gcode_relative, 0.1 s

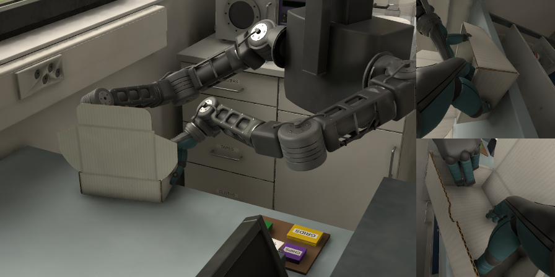R 571 -287 16, 1 1 -100, 19 98 2, 96, tips 17 -8 123, 21 106 124, 2 107 125, -12 106 122. L 483 -169 29, 46 37 -81, -63 77 -1, 5, tips 12 -36 124, 23 -56 124, 6 -56 123, -10 -43 53. Base. Camera 1294 1048 859, -55 -71 -43, -79 62 -1

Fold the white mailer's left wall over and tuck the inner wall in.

T1 G91 G1 X0.2 Y-0.1 Z15.8 A0.0 B0.0 C0.0 S71.7
T1 M100 (thumb) -1.0 -0.4 -0.5
T2 G91 G1 X-0.1 Y-0.1 Z2.6 A-0.1 B0.1 C-0.1 S0.3
T2 M100 (thumb) 1.2 -9.3 -6.2
T2 M100 (index) -0.8 5.0 -2.7
T2 M100 (middle) -0.9 4.0 -2.6
